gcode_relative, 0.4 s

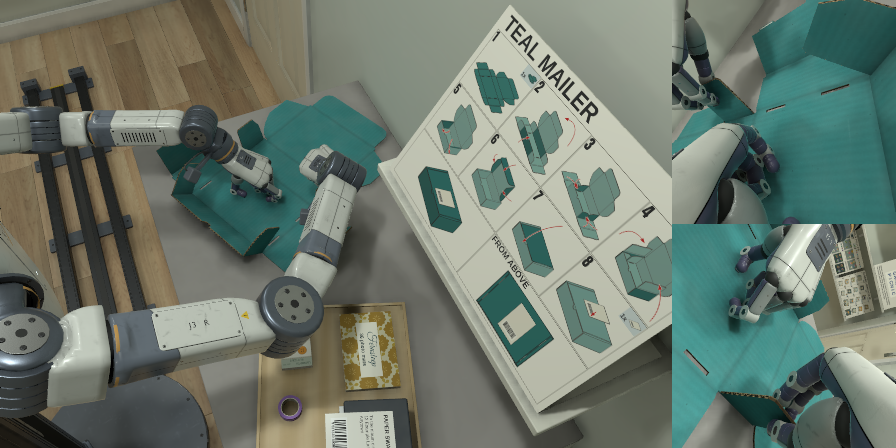R 693 -56 61, 44 4 -90, -10 100 0, 0, tips 15 40 124, 24 54 125, 6 53 125, -10 41 57, -21 41 52. L 575 53 -1, 1 -1 -100, -56 83 -1, 28, tips 16 -17 107, 16 -76 108, 6 -44 74, -10 -40 66, -21 -39 60. Base. Camera 170 -659 1096, 37 41 -83, 74 -67 0

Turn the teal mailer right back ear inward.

T1 G91 G1 X-11.5 Y0.0 Z6.1
T1 M100 (ring) -0.1 1.0 -0.9
T1 M100 (little) -0.5 1.3 -1.1
T2 G91 G1 X0.0 Y0.0 Z0.0 A0.0 B0.0 C0.0 S32.9
